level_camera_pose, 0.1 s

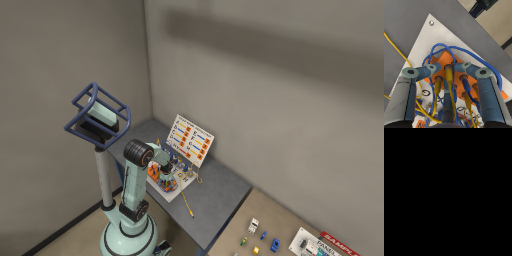R -99 1136 720, 0 100 0, -82 0 57, 31, tips 0 -25 147, 20 11 146, -19 11 146. Base. Camera 1191, 5 64 77, 100 -7 0
R475784430500600500418500557031t500500500i500500500m500500500 B500500500

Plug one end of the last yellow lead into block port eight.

R475783430500600500418500557039t500498500i502502501m493505501
